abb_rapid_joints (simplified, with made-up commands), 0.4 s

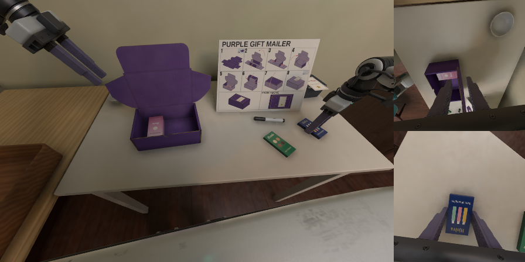R joints 99 81 -109 78 -87 81 -23, 410 -585 794, 0 0 -100, -34 94 0, 59. L joints 103 28 -86 37 -64 102 -76, 603 226 1007, -5 -45 -89, 100 -4 -3, 36. Torso joints 273. Base. Camera 144 -14 1235, 61 -12 -78, -19 -98 0
T_ROB_R: MoveAbsJ [99.1,81.2,-109.0,77.9,-86.6,80.6,-23.4], v10, fine, tool0;
T_ROB_R: g_MoveTo 59.1;
T_ROB_L: MoveAbsJ [102.6,28.0,-85.7,37.1,-64.1,101.9,-76.1], v10, fine, tool0;
T_ROB_L: g_MoveTo 36.4;
Set_torso [272.7];
Set_base [0.0,0.0,0.0];

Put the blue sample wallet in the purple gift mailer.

T_ROB_R: MoveAbsJ [99.3,81.3,-108.8,78.0,-86.7,81.0,-23.4], v10, fine, tool0;
T_ROB_R: g_MoveTo 52.4;
Set_base [0.0,-0.1,0.0];
